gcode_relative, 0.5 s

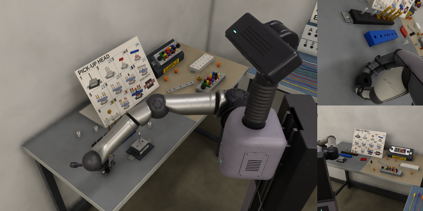R 554 -64 865, 0 0 -100, -21 -98 0, 19, tips 13 22 104, 20 54 105, 5 54 105, -9 34 53. Base. Camera 298 645 1833, 5 -76 -65, -100 -6 0

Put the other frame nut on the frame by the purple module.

G91 G1 X-3.6 Y-4.4 Z62.7 A0.1 B0.0 C1.0 S4.1
M100 (index) 0.2 -1.0 0.1
M100 (middle) 0.1 -1.1 -0.2
M100 (ring) 0.0 0.0 -2.6
